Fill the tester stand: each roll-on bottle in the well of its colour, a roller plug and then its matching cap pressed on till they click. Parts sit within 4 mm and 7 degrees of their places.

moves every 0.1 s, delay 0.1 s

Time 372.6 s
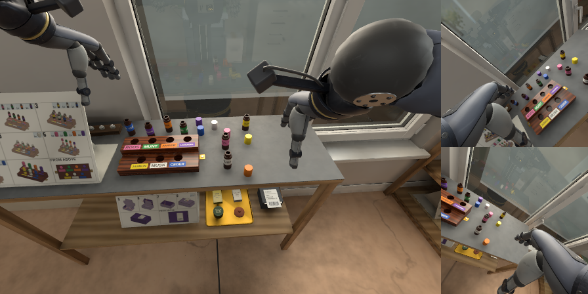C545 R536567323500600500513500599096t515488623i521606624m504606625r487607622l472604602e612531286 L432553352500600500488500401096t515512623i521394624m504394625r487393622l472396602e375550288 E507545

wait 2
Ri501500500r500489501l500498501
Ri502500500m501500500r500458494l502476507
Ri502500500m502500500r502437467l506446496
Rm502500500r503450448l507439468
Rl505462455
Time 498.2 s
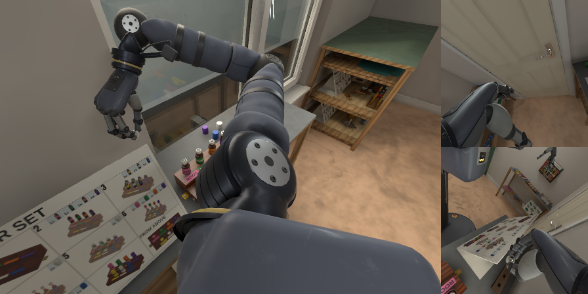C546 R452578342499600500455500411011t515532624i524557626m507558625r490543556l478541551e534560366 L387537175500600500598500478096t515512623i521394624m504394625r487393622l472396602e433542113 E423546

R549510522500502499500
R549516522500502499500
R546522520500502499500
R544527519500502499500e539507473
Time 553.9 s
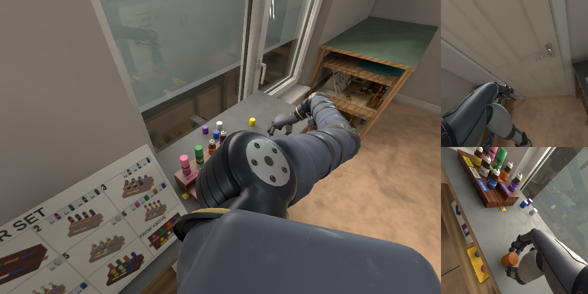C546 R564648409500600500403500523022t515527624i524564625m506564625r490540565l479539558e570582334 L387537175500600500598500478096t515512623i521394624m504394625r487393622l472396602e433542113 E423546

R500498500t503526491i498488496r500500497l501501497
R500489499i498487496r500500497l501501497
R499477499r500500497
R495464498m500487495r500500497l500500498e513482490
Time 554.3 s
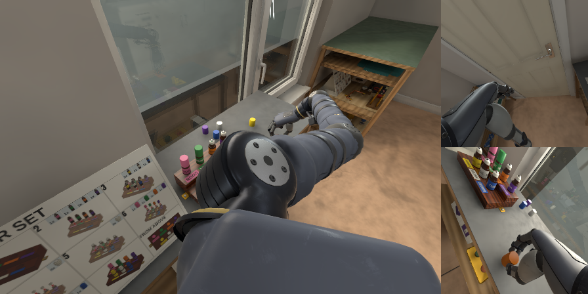C546 R564644408500600500403500523021t515528623i524564625m506563625r490540561l479540555e572580332 L387537175500600500598500478096t515512623i521394624m504394625r487393622l472396602e433542113 E423546

R489456496e516477487
R482455493r500501497l500500498e516478484
R474458491e514480483
R468463488
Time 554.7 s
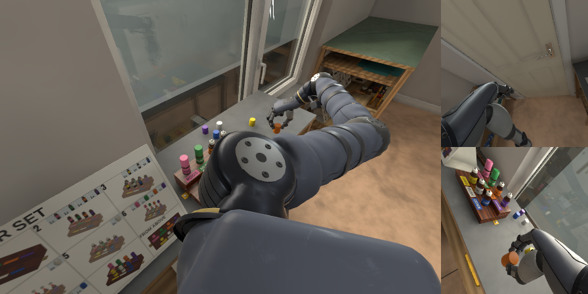C546 R557625406500600500403500523021t515528624i524564625m506563625r490541558l479540552e579570326 L387537175500600500598500478096t515512623i521394624m504394625r487393622l472396602e433542113 E423546

R463468487r499501499l500501499
R459474486e508485488
R457479485e507467494
R454485483r500501499l500501499e505458497
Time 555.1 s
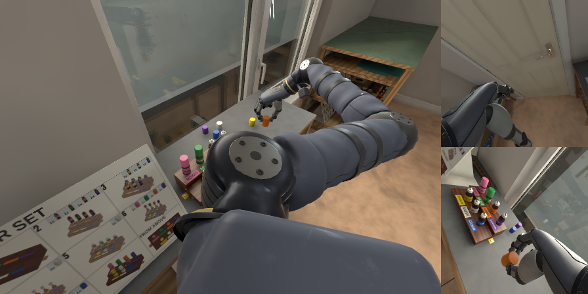C546 R540613400500600500403500523021t515528624i524564625m506563625r490542557l478541552e583561322 L387537175500600500598500478096t515512623i521394624m504394625r487393622l472396602e433542113 E423546

R453491482e502469499
R452496482e499484502
R452499483e498489504
R452500483
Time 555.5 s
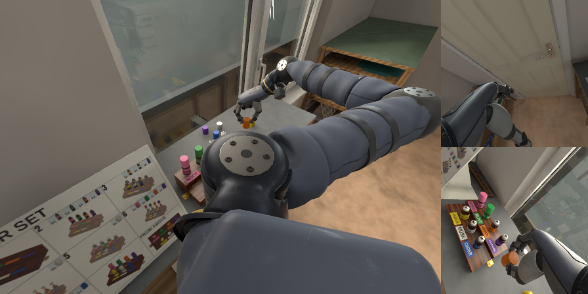C546 R522611393500600500403500523021t515528624i524564625m506563625r490542556l478542551e583552322 L387538175500600500598500478096t515512623i521394624m504394625r487393622l472396602e433542113 E423546

R452500483
R453501483
R456502484
R464504487
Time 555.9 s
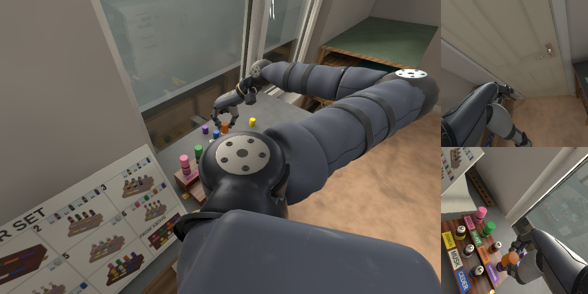C546 R499611385500600500403500523021t515528624i524564625m506563625r490542556l478542551e579545329 L387537175500600500598500478096t515512623i521394624m504394625r487393622l472396602e433542113 E423546

R473507490
R486508494
R495507498
R500504501
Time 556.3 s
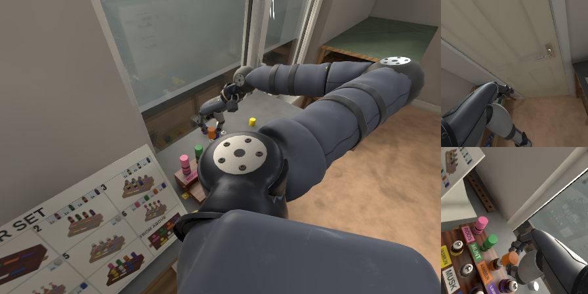C546 R491614382500600500403500523021t515528624i524564625m506563625r490542556l478542551e576544333 L387537175500600500598500478096t515512623i521394624m504394625r487393622l472396602e433542113 E423546

hold
hold
hold
R501507498t505537484i496481493m499481491
R502514497501500501500t506541480i496479492m499479489
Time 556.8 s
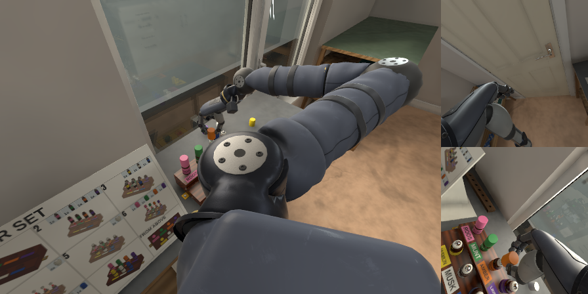C546 R491615382500600500403500523021t515528624i524564625m507563625r490542556l478542551e576544333 L387537175500600500598500478096t515512623i521394624m504394625r487393622l472396602e433542113 E423546

R501518498t506543479i496477491m498477489r500501500
R501518500t506544478m496477488
R500518500
R500518500
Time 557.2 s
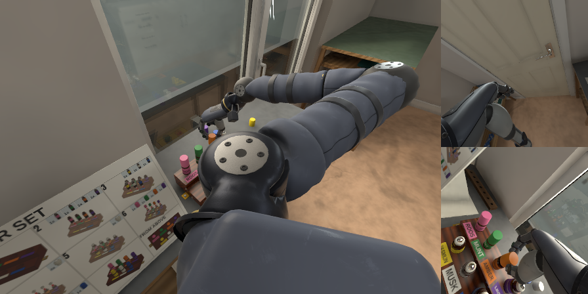C546 R492621381499600501403499523021t515527624i523563625m509563625r490543556l478542551e576546334 L387537175500600500598500478096t515512623i521394624m504394625r487393622l472396602e433542113 E423546

R500516500
R502519500
R502519501
hold
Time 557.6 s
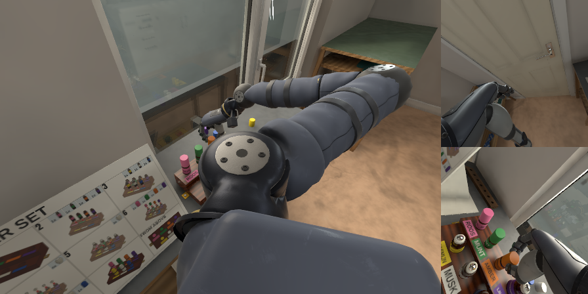C546 R491625383498600502403497523020t516528624i521564625m506562624r490543556l478542551e575548337 L387538175500600501598500478096t515512623i521394624m504394625r487393622l472396602e433542115 E423546

hold
hold
R503511500t503535485i499483494m499484493
R503508501t501513497i500494498m500494498
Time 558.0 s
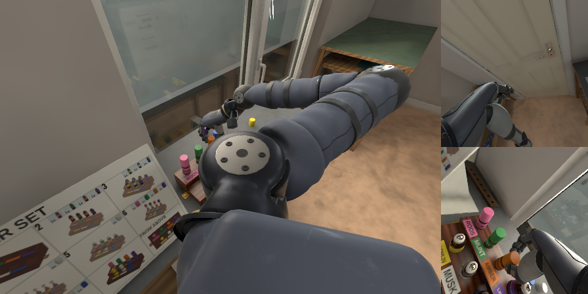C546 R491625382498600502403497523020t517527624i521563625m506562624r490543556l478542551e575548336 L387538175500600500598500478096t515512623i521394624m504394625r487393622l472396602e433542114 E423546

R502506502t500499500i500501500m501500500
R502504501t500498500i499502500m501502500
R502501500t500497499i499503500m500504500
R501496500t500497500i499504500m500504500
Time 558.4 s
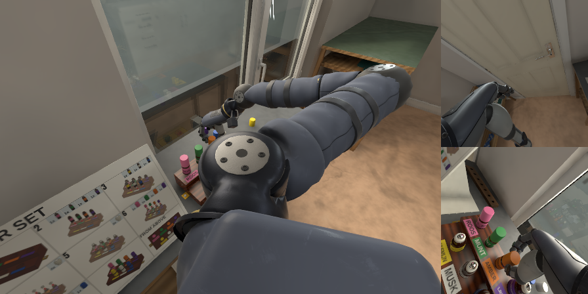C546 R492626381499600501403498523024t517525624i522566625m506563624r490543556l478542551e575548335 L387537175500600500598500478096t515512623i521394624m504394625r487393622l472396602e433542113 E423546

R500486500t499493500i501509500m500509501r500498503l500499504
R499478502500501500500t499495500i502508500r500499503l500499503
R497476515500503500500t499498500i502504500r500498506l501498506
R493480531500506500500i502500500r500500504l500500503
